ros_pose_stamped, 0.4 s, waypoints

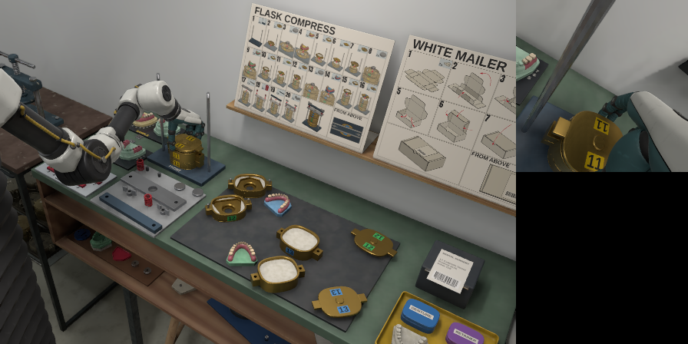R 536 -461 88, -1 0 -100, 76 -65 0, 79, tips 16 1 125, 24 94 126, 7 96 125, -10 43 56, -22 41 51. Base. Camera -744 -699 934, 80 1 -59, 4 -100 5
pose: {position: {x: 0.5359, y: -0.4607, z: 0.0881}, orientation: {x: -0.907, y: -0.421, z: 0.002, w: 0.001}}
gripper: {position: 0.0787}
thumb: {thumb_x: 0.0160, thumb_y: 0.0010, thumb_z: 0.1246}
index: {index_x: 0.0236, index_y: 0.0938, index_z: 0.1256}
middle: {middle_x: 0.0066, middle_y: 0.0957, middle_z: 0.1252}
ring: {ring_x: -0.0099, ring_y: 0.0431, ring_z: 0.0559}
little: {little_x: -0.0217, little_y: 0.0413, little_z: 0.0507}
base: {forward: 0.0000, left: 0.0000, turn_left: 0.000}

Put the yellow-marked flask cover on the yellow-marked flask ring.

pose: {position: {x: 0.5365, y: -0.4602, z: 0.0845}, orientation: {x: -0.907, y: -0.421, z: 0.002, w: 0.001}}
gripper: {position: 0.0641}
thumb: {thumb_x: 0.0160, thumb_y: 0.0280, thumb_z: 0.1236}
index: {index_x: 0.0226, index_y: 0.0798, index_z: 0.1266}
middle: {middle_x: 0.0066, middle_y: 0.0817, middle_z: 0.1251}
ring: {ring_x: -0.0101, ring_y: 0.0434, ring_z: 0.0557}
little: {little_x: -0.0212, little_y: 0.0409, little_z: 0.0516}
